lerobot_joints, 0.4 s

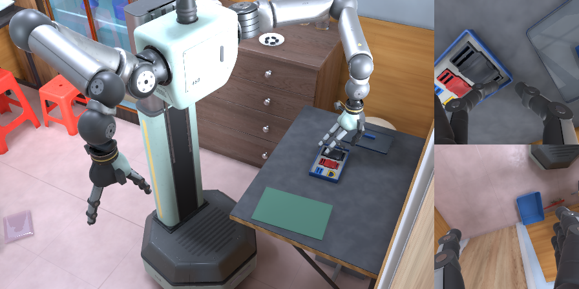R joints 9 136 -11 109 -73 43 18, 360 -525 1137, 0 0 -100, 0 100 0, 126, tips 0 -75 145, 23 74 147, 0 74 147, -23 74 147. L joints 99 56 -112 106 -72 0 24, 502 318 852, 4 -3 -100, 42 91 -1, 22, tips 0 20 145, 23 -102 129, 0 -19 146, -23 -102 129. Torso joints 704. Base. Camera 1080 -859 1972, -55 51 -66, 71 71 -4
{"right_j1.pos": 9.0, "right_j2.pos": 135.9, "right_j3.pos": -10.9, "right_j4.pos": 109.3, "right_j5.pos": -73.1, "right_j6.pos": 42.7, "right_j7.pos": 17.6, "right_grip.pos": 100, "right_thumb_x.pos": 0.0, "right_thumb_y.pos": -75.3, "right_thumb_z.pos": 145.1, "right_index_x.pos": 23.0, "right_index_y.pos": 73.6, "right_index_z.pos": 146.7, "right_middle_x.pos": 0.0, "right_middle_y.pos": 73.6, "right_middle_z.pos": 146.7, "right_ring_x.pos": -23.0, "right_ring_y.pos": 73.7, "right_ring_z.pos": 146.7, "left_j1.pos": 98.5, "left_j2.pos": 56.4, "left_j3.pos": -112.2, "left_j4.pos": 106.1, "left_j5.pos": -71.5, "left_j6.pos": -0.5, "left_j7.pos": 24.2, "left_grip.pos": 17, "left_thumb_x.pos": 0.0, "left_thumb_y.pos": 20.4, "left_thumb_z.pos": 144.8, "left_index_x.pos": 23.0, "left_index_y.pos": -102.3, "left_index_z.pos": 129.5, "left_middle_x.pos": 0.0, "left_middle_y.pos": -19.0, "left_middle_z.pos": 146.2, "left_ring_x.pos": -23.0, "left_ring_y.pos": -102.2, "left_ring_z.pos": 129.2, "t1.pos": 704.1, "forward.pos": 0.0, "left.pos": 0.0, "turn_left.pos": 0.0}

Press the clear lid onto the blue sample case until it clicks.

{"right_j1.pos": 9.0, "right_j2.pos": 135.5, "right_j3.pos": -11.1, "right_j4.pos": 109.6, "right_j5.pos": -72.9, "right_j6.pos": 42.2, "right_j7.pos": 17.9, "right_grip.pos": 100, "right_thumb_x.pos": 0.0, "right_thumb_y.pos": -75.3, "right_thumb_z.pos": 145.1, "right_index_x.pos": 23.0, "right_index_y.pos": 73.6, "right_index_z.pos": 146.8, "right_middle_x.pos": 0.0, "right_middle_y.pos": 73.6, "right_middle_z.pos": 146.8, "right_ring_x.pos": -23.0, "right_ring_y.pos": 73.6, "right_ring_z.pos": 146.8, "left_j1.pos": 97.1, "left_j2.pos": 61.9, "left_j3.pos": -111.5, "left_j4.pos": 92.9, "left_j5.pos": -74.3, "left_j6.pos": 2.2, "left_j7.pos": 41.0, "left_grip.pos": 18, "left_thumb_x.pos": 0.0, "left_thumb_y.pos": 20.6, "left_thumb_z.pos": 144.7, "left_index_x.pos": 23.0, "left_index_y.pos": -102.7, "left_index_z.pos": 129.2, "left_middle_x.pos": 0.0, "left_middle_y.pos": -19.2, "left_middle_z.pos": 146.2, "left_ring_x.pos": -23.0, "left_ring_y.pos": -102.5, "left_ring_z.pos": 128.9, "t1.pos": 707.7, "forward.pos": -0.1, "left.pos": 0.0, "turn_left.pos": 0.0}
